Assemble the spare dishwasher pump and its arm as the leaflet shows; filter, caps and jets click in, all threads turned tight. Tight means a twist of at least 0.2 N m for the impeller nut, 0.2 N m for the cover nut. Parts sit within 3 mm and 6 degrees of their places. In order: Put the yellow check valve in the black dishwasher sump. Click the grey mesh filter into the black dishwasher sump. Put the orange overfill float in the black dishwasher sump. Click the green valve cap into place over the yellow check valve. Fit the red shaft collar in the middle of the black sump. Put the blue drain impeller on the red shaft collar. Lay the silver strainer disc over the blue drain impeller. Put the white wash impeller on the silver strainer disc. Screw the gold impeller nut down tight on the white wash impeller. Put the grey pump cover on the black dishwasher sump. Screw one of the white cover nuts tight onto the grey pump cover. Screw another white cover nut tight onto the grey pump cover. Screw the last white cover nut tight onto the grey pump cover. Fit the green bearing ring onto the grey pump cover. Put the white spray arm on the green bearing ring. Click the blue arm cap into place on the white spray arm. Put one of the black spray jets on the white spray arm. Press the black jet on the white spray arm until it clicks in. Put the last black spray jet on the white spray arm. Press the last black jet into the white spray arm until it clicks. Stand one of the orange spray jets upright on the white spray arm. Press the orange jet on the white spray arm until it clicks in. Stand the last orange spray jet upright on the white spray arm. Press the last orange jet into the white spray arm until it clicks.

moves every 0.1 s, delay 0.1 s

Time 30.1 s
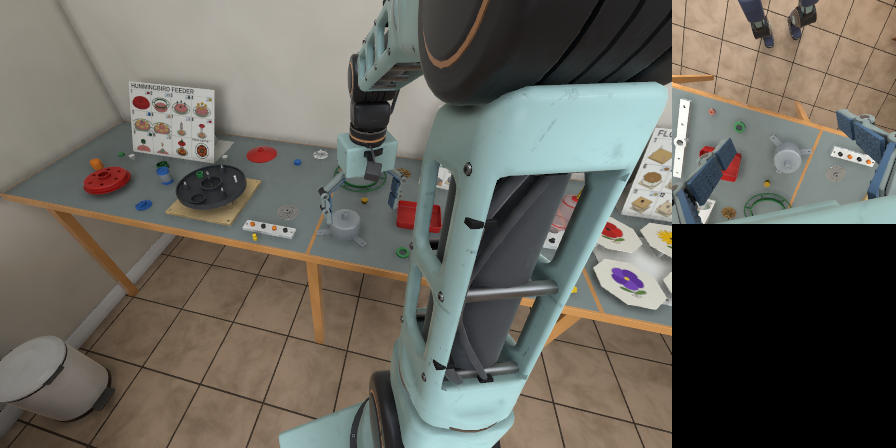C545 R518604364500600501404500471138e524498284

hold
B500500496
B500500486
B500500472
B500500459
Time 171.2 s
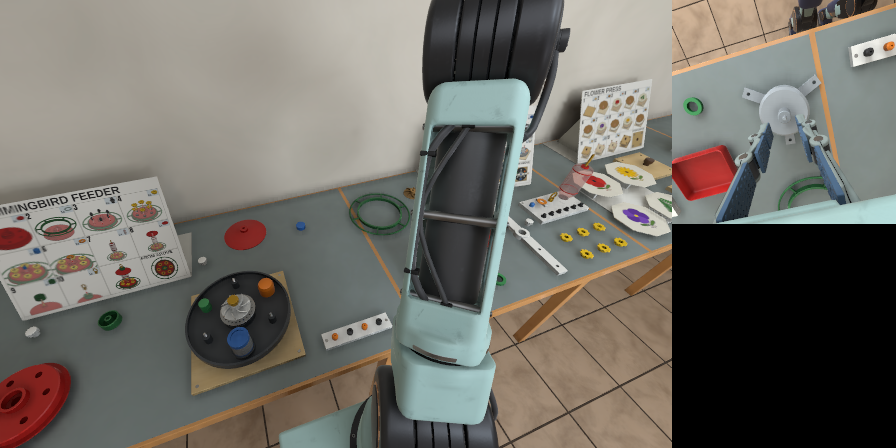C545 R572641366500600500405500469037e534512314

R499515498
R500519498
R500519500
R500518500
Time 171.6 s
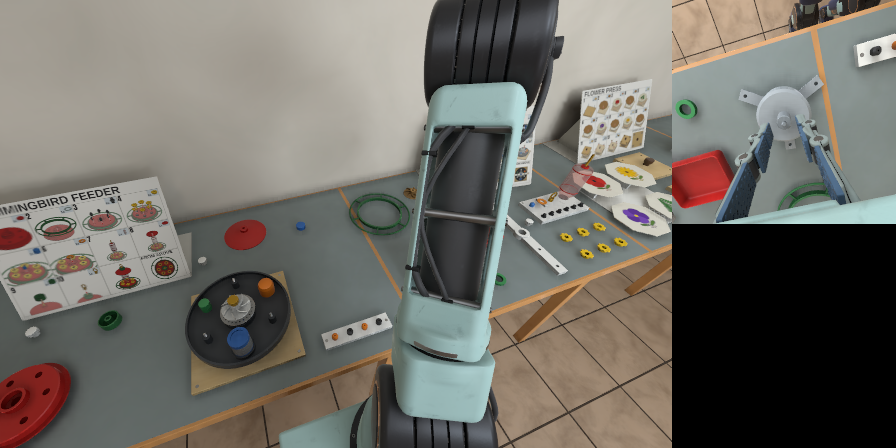C545 R572648365500600500405500469037e535514316

R500518500
R500516499
R500513499
R500508500
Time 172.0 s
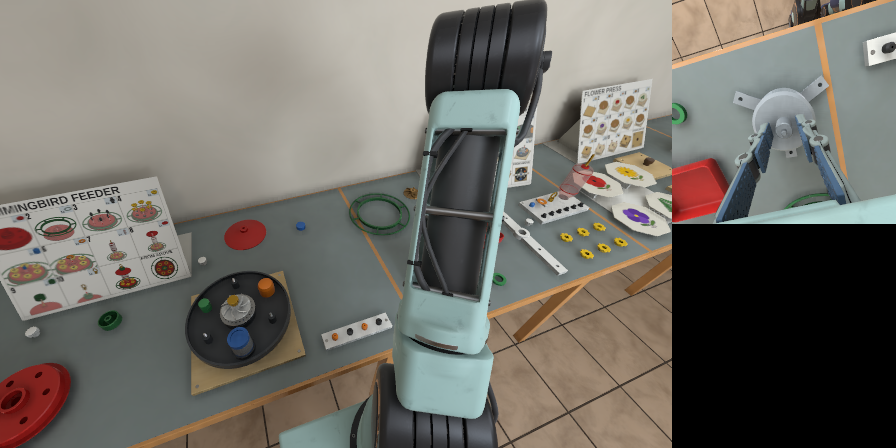C545 R572655365500600500405500469037e537517320

hold
hold
R499499500500500500463
hold
R500500500
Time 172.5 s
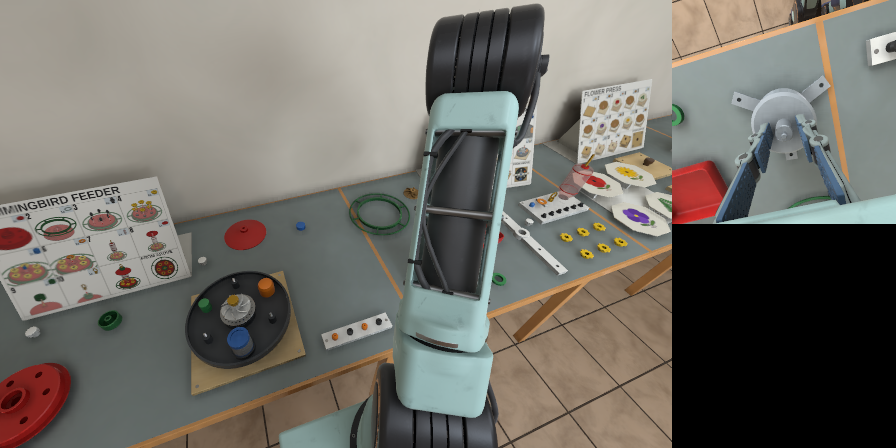C545 R572656365500600501405500469037e537518322

hold
hold
hold
R500499500
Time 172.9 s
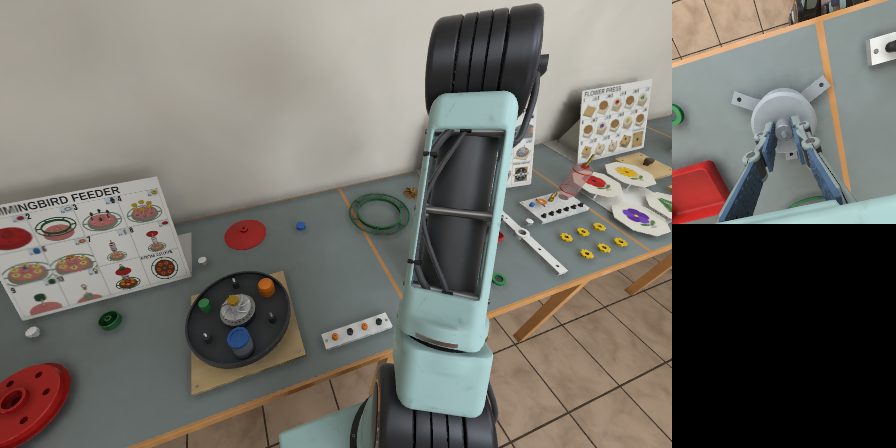C545 R572656365500600501405500469023e537518322

R500492500
R499483501
R494471502e487486485
R489461503500499500500
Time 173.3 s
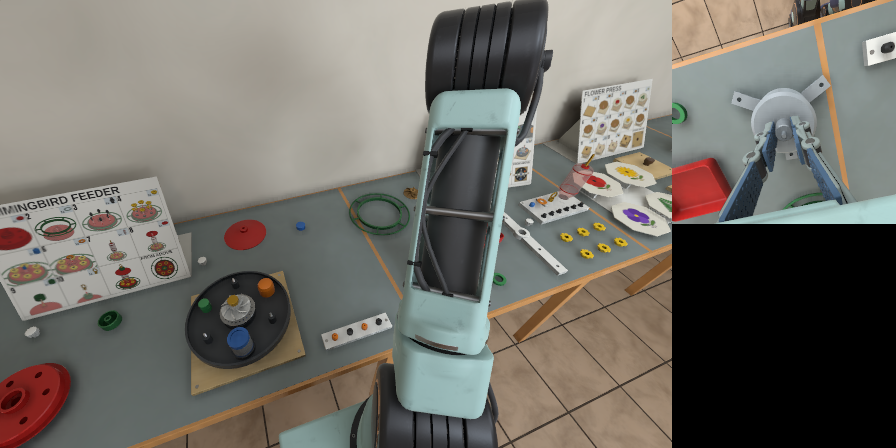C545 R572653365500600501405500469023e536517320

R481458505500498500500
R474458508500497500500
R469462510499497500500
R466466511499497500500
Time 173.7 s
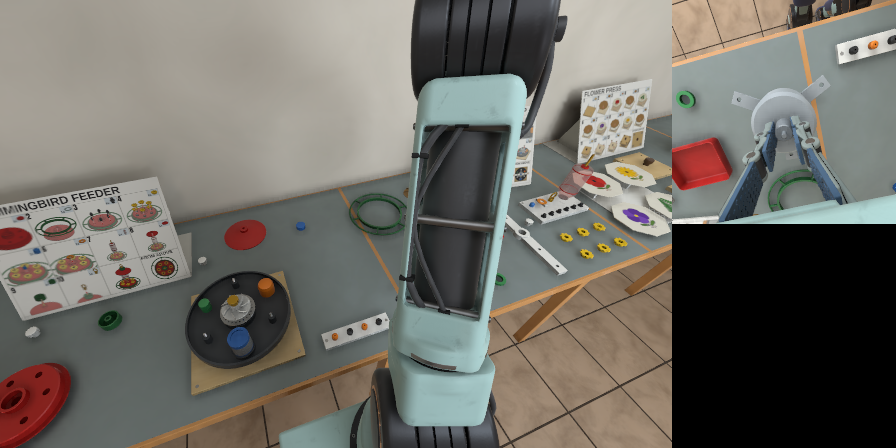C545 R564635368500600501406500466023e529509309

R465470511500496500500
R466474510500496500500
R474482508
R483489506500499501500
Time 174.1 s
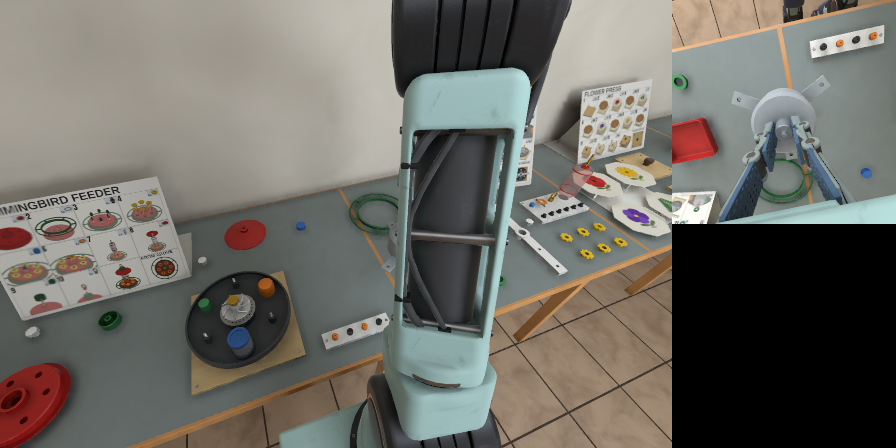C545 R549622372501600501408501462023e523505302

R492495503500499501500
hold
hold
hold
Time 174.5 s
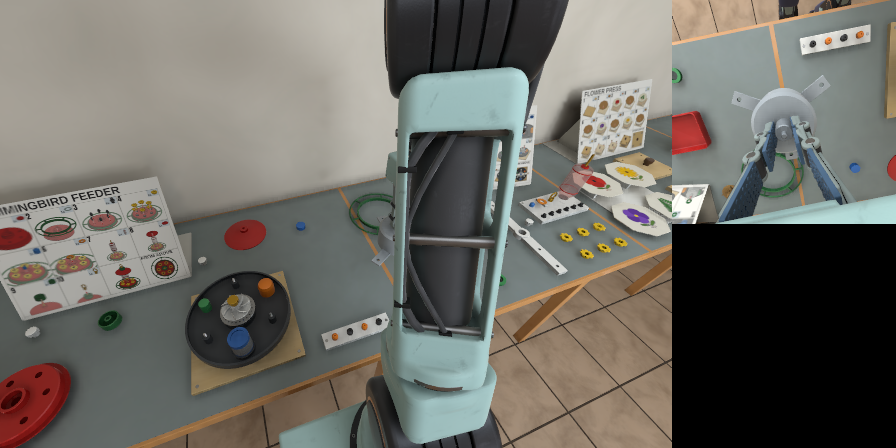C545 R545619374500600500408500460023e522505301

B500501500
B500503500
B499506500
B499510500
B498513500
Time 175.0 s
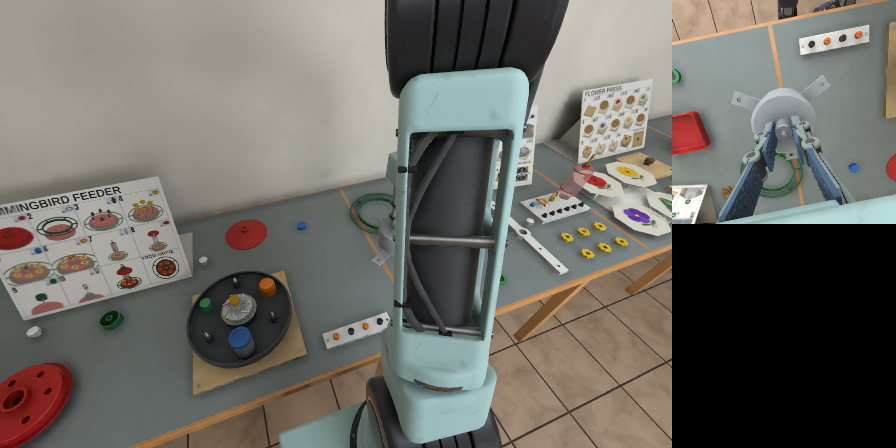C545 R545619374500600500408500460023e522505301

B498516500
B498519500
B498522500
B497525500
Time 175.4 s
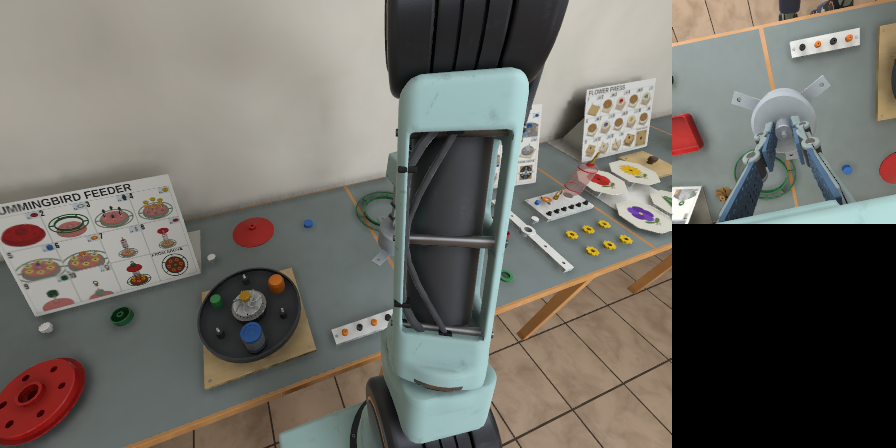C545 R545619374500600500408500460023e522505301

B496527500
B496529500
B496531501
B497533501
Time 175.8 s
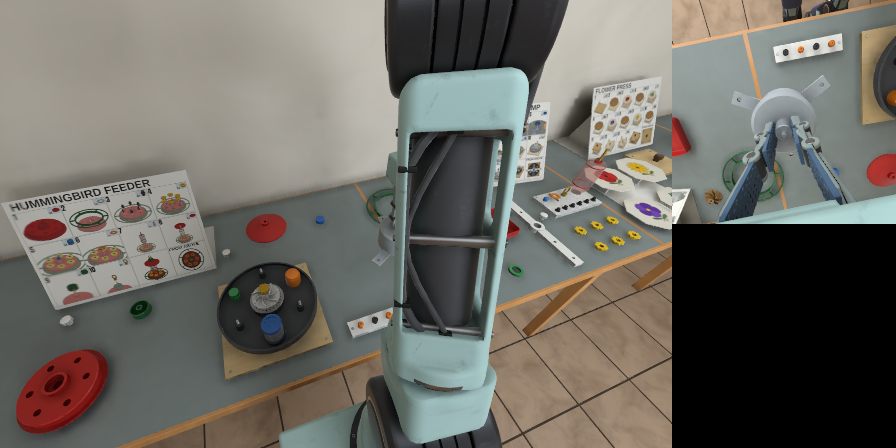C545 R545619374500600500408500460023e522505301

B496535500
B496536500
B495537500
B496538500
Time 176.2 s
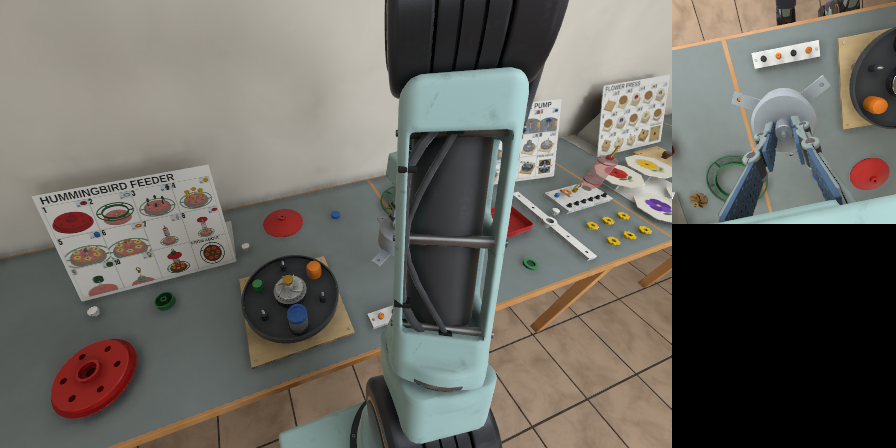C545 R545619374500600500408500460023e522505301

B495539500
B495540500
B495539500
B496539500
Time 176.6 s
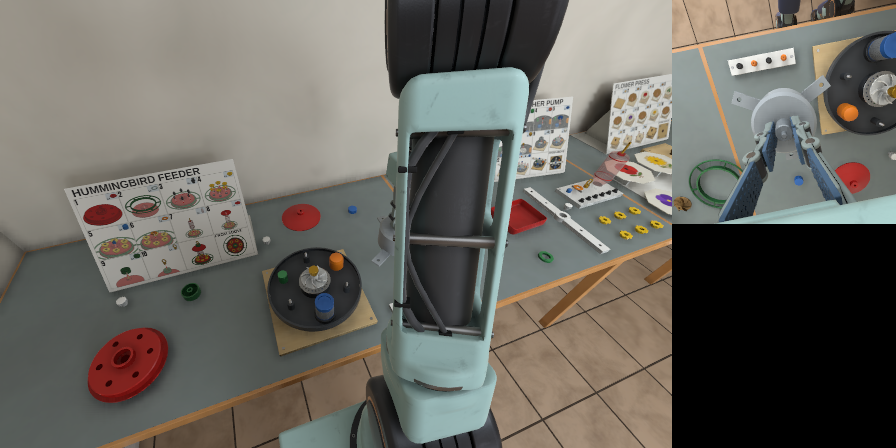C545 R545619374500600500408500460023e522505301

B496538501
B496537501
B495536500
B496534500
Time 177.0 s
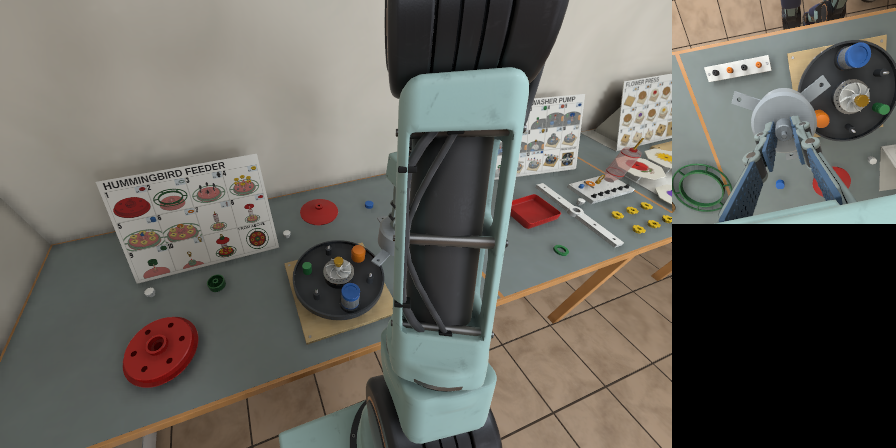C545 R545619374500600500408500460023e522505301

B496532500
B496531500
B497529500
B497527500
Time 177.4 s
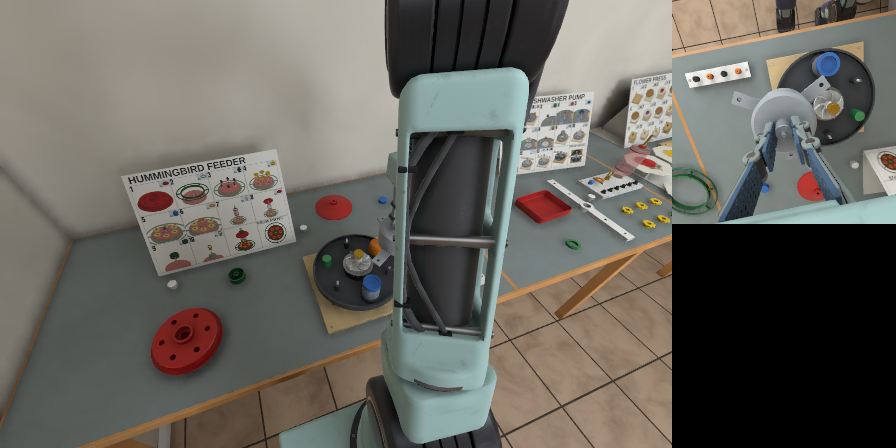C545 R545619374500600500408500460023e522505301

B497524500
B497521500
B498518500
B498516500
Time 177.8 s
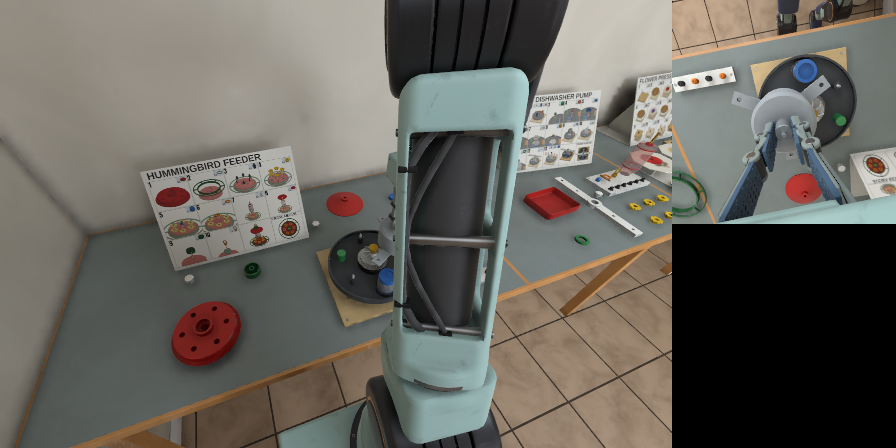C545 R545619374500600500408500460023e522505301

B499512500
B499509500
B499506500
hold
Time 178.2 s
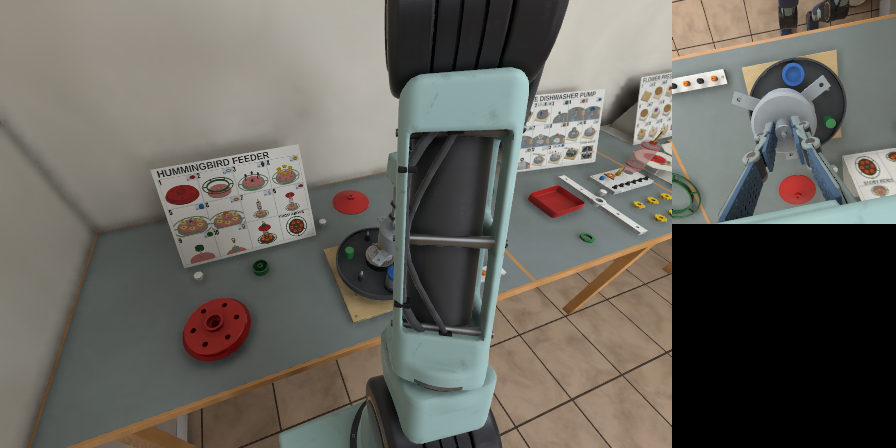C545 R545619374500600500408500460023e522505301

hold
hold
R491498503
R482499507
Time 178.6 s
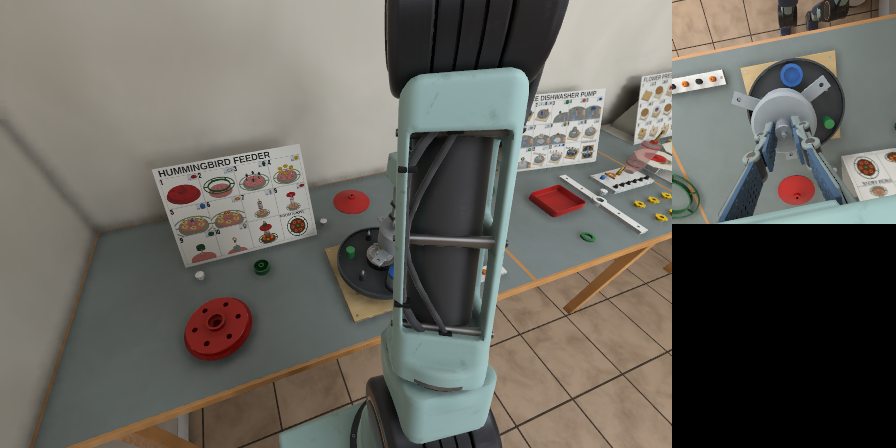C545 R545619374500600500408500460023e522505301

R479511508
R482524507
R490527504
R496520501
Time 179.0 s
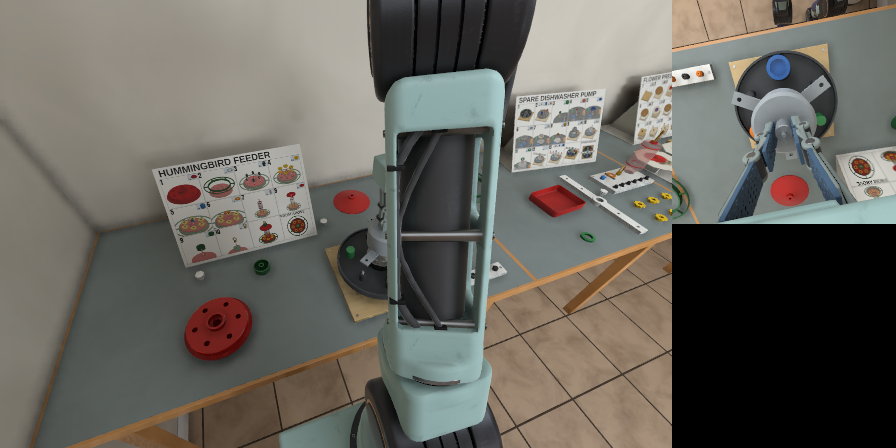C545 R537624377500600500408500460023e519507305

R499511499
R500503500500500500500
hold
hold
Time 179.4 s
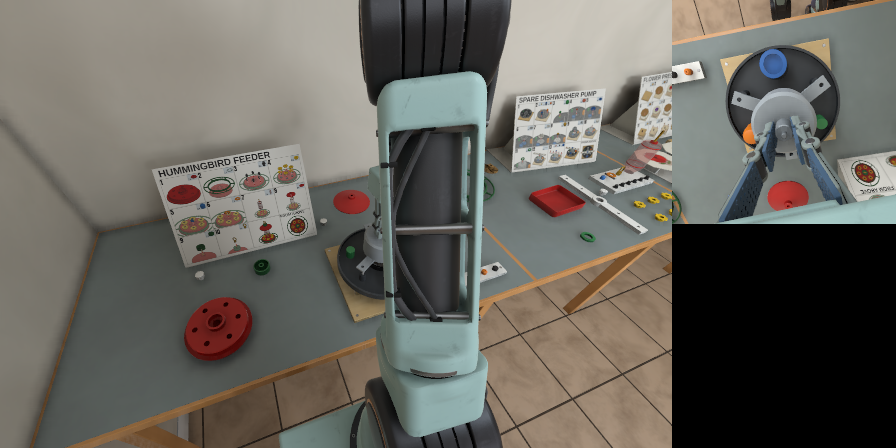C545 R536630377500600500408500460023e519508308

R502502498
R503504496501500500500
R502505497
R500505500
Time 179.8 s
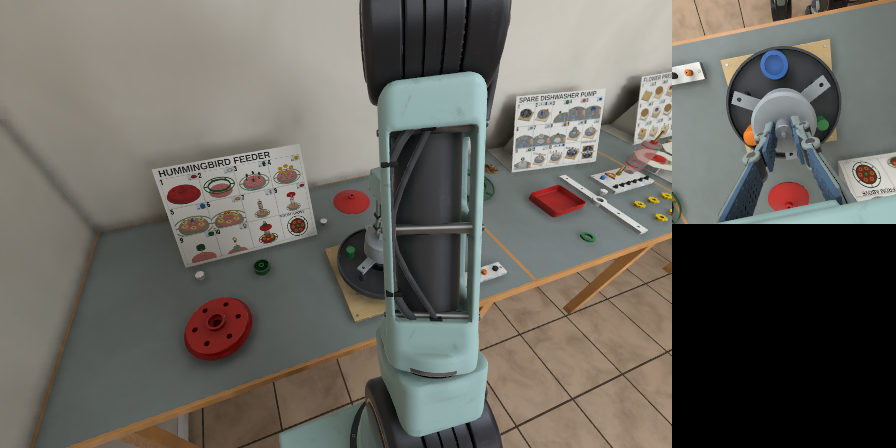C545 R537631376500600500408500460023e519508308

R500507500
R500507500
hold
hold
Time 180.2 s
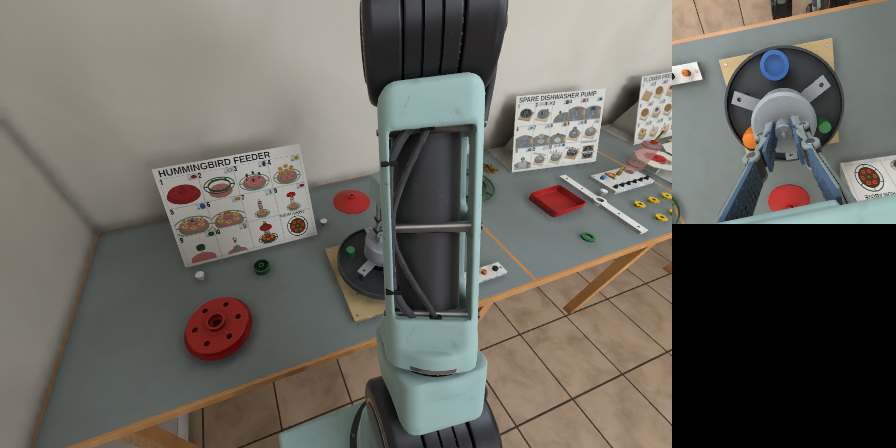C545 R537633376500600501408500460023e519509309

R500500500
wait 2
R500504500
R500507500
R500505500
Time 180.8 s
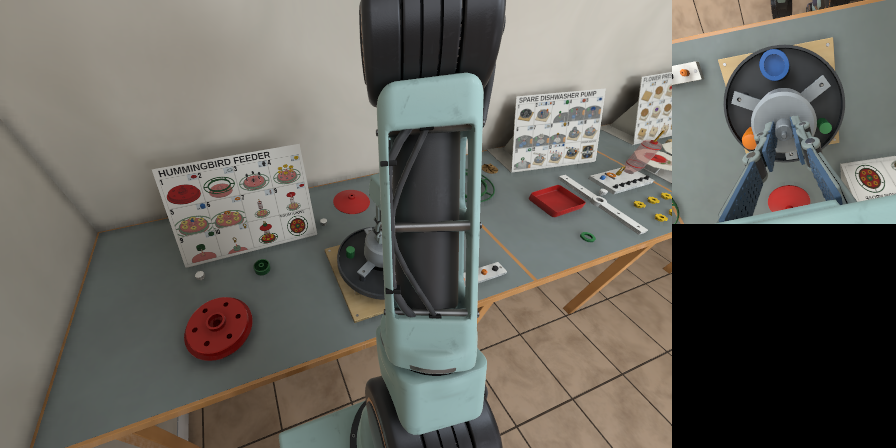C545 R537634376500600501408500460023e519509310

hold
hold
R500501500500500500510
hold
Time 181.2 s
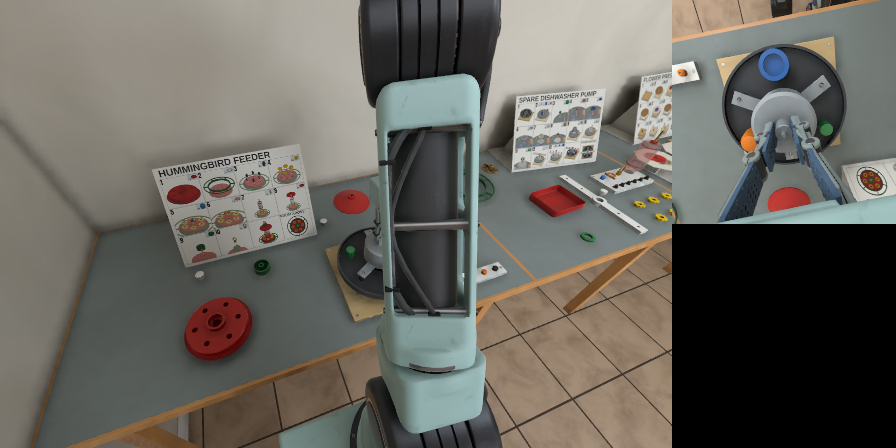C545 R537636376500600501408500460023e519510311

hold
hold
R500495500
R500486500
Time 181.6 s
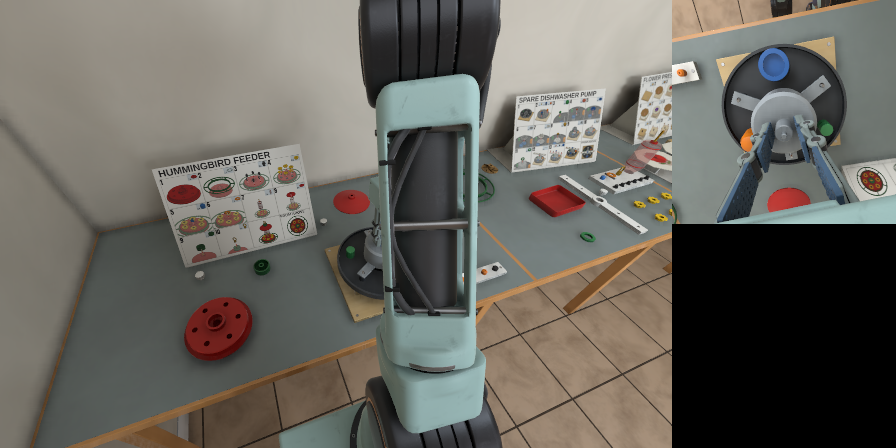C545 R537636376500600501408500460033e519510311

R498478500
R495474500
R484477499
R470488498499499500500
